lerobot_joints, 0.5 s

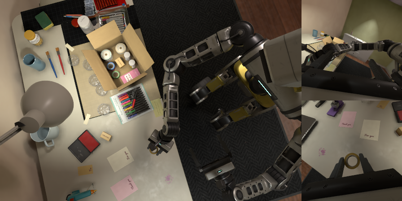R joints 59 18 -68 78 -143 63 38, 609 -33 96, 58 21 -79, 34 -94 0, 45. L joints 40 32 -25 100 123 -73 135, 418 49 328, -16 -98 -7, -97 15 18, 110. Torso joints 376. Camera 553 -128 1134, -8 -12 -99, -81 58 -1
{"right_j1.pos": 59.4, "right_j2.pos": 18.2, "right_j3.pos": -68.0, "right_j4.pos": 78.3, "right_j5.pos": -143.3, "right_j6.pos": 63.0, "right_j7.pos": 38.4, "right_grip.pos": 41, "left_j1.pos": 39.9, "left_j2.pos": 32.2, "left_j3.pos": -25.0, "left_j4.pos": 100.4, "left_j5.pos": 123.2, "left_j6.pos": -73.4, "left_j7.pos": 135.0, "left_grip.pos": 100, "t1.pos": 375.9}

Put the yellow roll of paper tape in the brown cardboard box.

{"right_j1.pos": 58.5, "right_j2.pos": 37.8, "right_j3.pos": -61.9, "right_j4.pos": 97.8, "right_j5.pos": -137.0, "right_j6.pos": 69.9, "right_j7.pos": 39.6, "right_grip.pos": 35, "left_j1.pos": 39.9, "left_j2.pos": 32.2, "left_j3.pos": -25.0, "left_j4.pos": 100.5, "left_j5.pos": 123.2, "left_j6.pos": -73.4, "left_j7.pos": 135.1, "left_grip.pos": 100, "t1.pos": 375.9}
